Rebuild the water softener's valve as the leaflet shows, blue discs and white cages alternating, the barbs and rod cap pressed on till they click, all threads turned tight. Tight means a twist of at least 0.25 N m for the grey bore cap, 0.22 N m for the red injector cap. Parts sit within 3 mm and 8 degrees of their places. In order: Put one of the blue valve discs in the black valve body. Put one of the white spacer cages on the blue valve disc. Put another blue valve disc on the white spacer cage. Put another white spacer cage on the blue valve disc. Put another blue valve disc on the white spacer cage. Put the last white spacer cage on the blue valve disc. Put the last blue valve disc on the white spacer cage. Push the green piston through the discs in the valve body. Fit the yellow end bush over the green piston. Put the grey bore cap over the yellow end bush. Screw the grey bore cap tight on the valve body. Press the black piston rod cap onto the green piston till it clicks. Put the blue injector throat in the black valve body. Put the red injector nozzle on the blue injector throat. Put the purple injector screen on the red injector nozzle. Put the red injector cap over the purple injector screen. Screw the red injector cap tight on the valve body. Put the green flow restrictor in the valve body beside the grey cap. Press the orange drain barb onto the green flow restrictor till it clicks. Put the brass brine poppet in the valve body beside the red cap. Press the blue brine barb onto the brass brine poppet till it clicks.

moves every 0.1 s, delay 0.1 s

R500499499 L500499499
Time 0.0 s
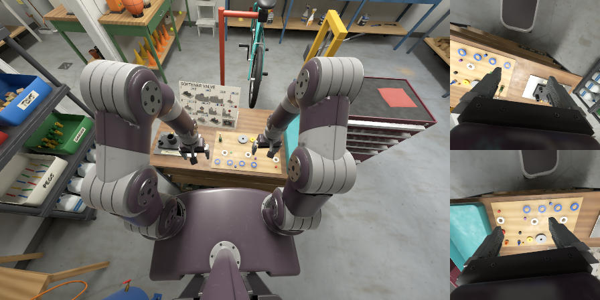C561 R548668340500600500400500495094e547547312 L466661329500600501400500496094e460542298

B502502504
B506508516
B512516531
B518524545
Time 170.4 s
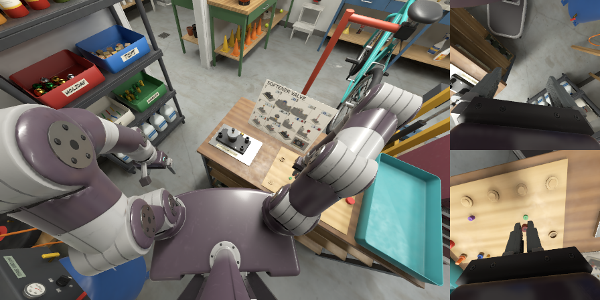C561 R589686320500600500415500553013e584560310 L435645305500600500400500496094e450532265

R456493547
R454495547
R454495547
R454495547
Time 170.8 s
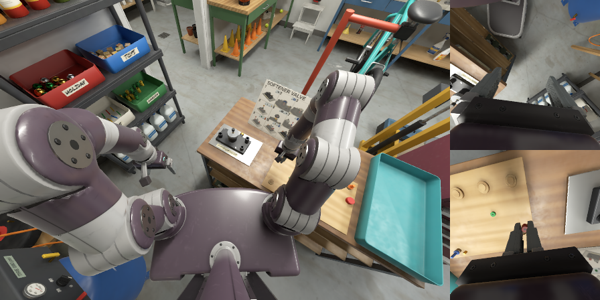C561 R571683340501600500415501553013e566559320 L435645305500600501400500496094e450532265

R453495546
R453496546
R454496546
R456496544500499501500
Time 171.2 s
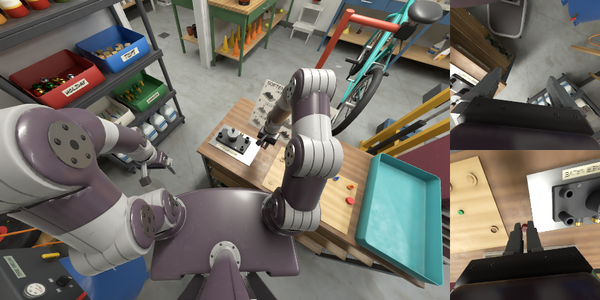C561 R549681362501600500415501553013e547563328 L436645305500600501400500496094e450532265

R460496540
R468501531
R478507522
R488512512
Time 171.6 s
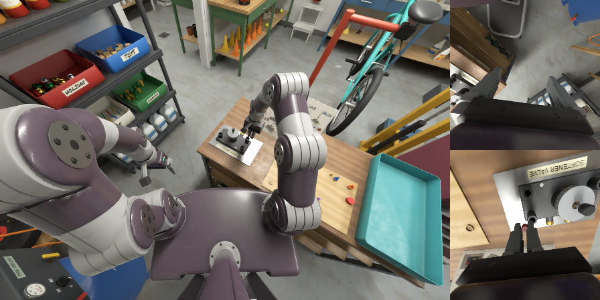C561 R535681375501600499415501552013e539570333 L436645305500600501400500496094e451532265

R495513505
R499508501
hold
hold
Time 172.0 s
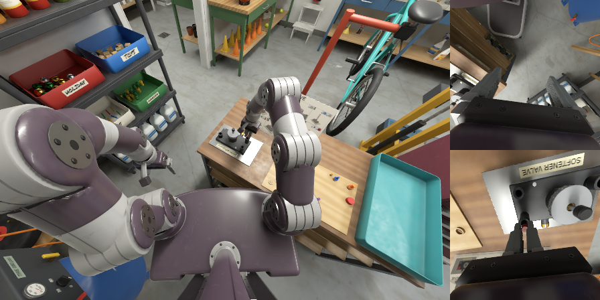C561 R533685377500600500415500552013e538573334 L436645305500600501400500496094e450532265

hold
hold
hold
R501500498
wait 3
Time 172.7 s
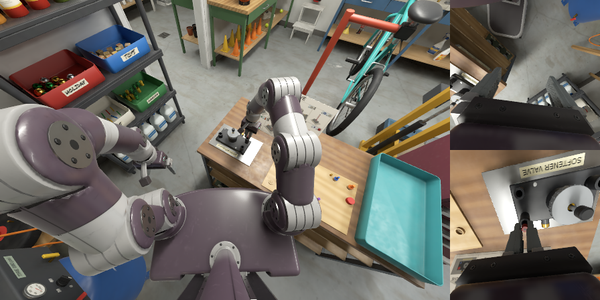C561 R534685377500600500415501552013e538573334 L436645305500600500400500496094e450532265

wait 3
R501504499
R501508499
R501509499
R500508499
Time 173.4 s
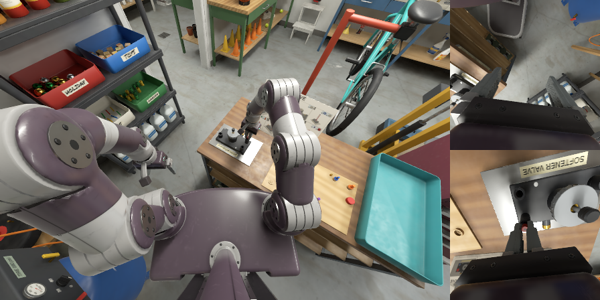C561 R534688376500600499415501552013e538575335 L436645305500600501400500496094e450532265

hold
hold
hold
R501499499500500500510
hold
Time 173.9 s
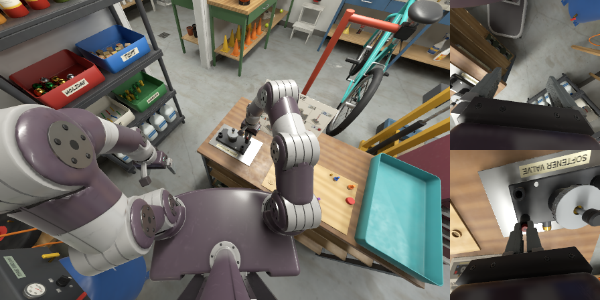C561 R534689376500600500415500552013e538576336 L436645305500600500400500496094e451532265

hold
hold
hold
hold
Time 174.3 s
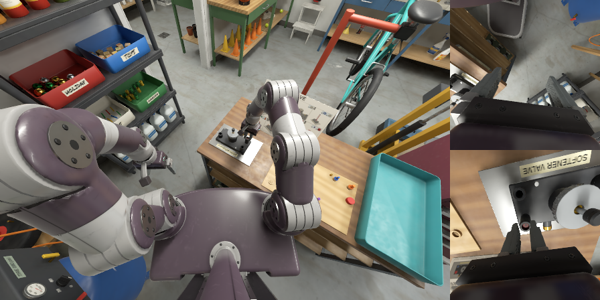C561 R534689376500600500415501552023e538576336 L436645305500600500400500496094e450532265

R500493499
R501486498500500500503
R504483496
R508485492
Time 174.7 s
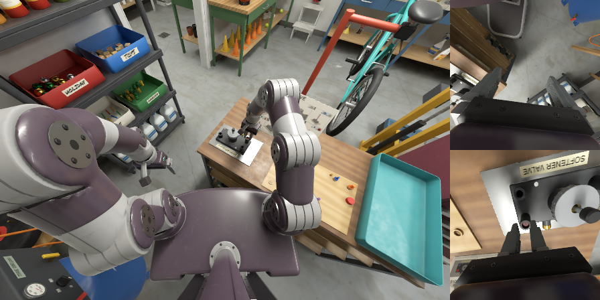C561 R534686376500600500415500552026e539573334 L436645305500600500400500496094e450532265

R515490484
R524495476
R534498467
R542500460500500500500
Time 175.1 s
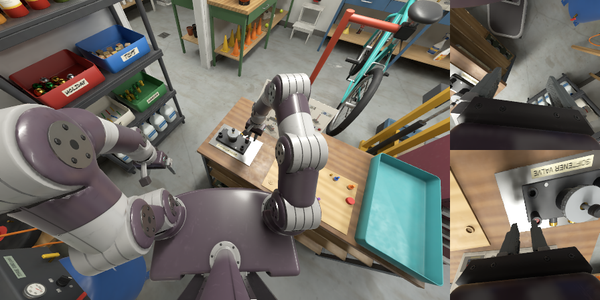C561 R542682369500600500415500552026e545566330 L436645305500600500400500496094e451532265

R546500455
R547500454
R547500454
R547500454
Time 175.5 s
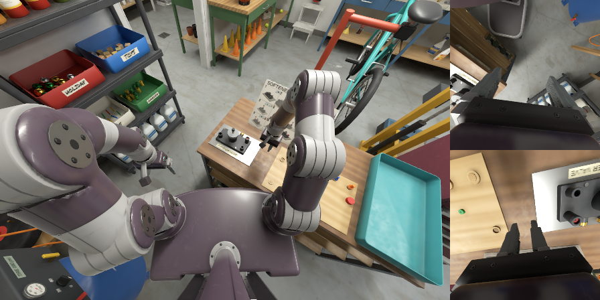C561 R562683350499600500415499552026e559561324 L435645305500600500400500496094e450532265

R546501454
R546503454
R546506455
R546509455
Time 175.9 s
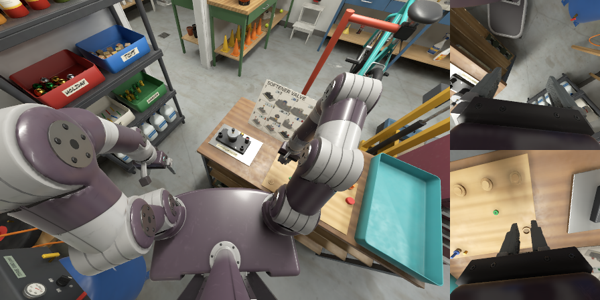C561 R579684334499600500415499552026e571560317 L435645305500600500400500496094e450532265

R546511455
R546511455500501499500
R546511455
R546511455
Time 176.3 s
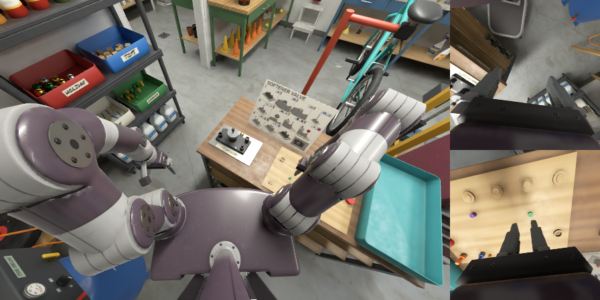C561 R599688315499600500415499553026e589563306 L435645305500600501400500496094e450532265

R545511457
R542511460
R533513467
R523515476
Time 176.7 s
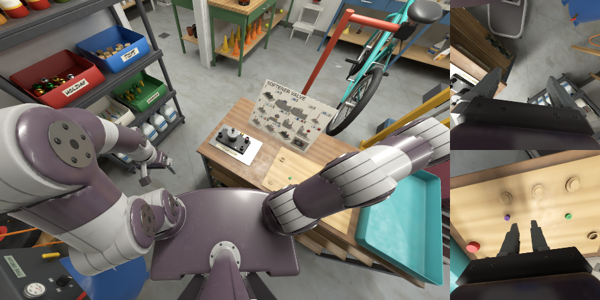C561 R618693298499600501415499553026e604568291 L435645305500600501400500496094e450532266

R513516487
R506514494
R502509498
hold
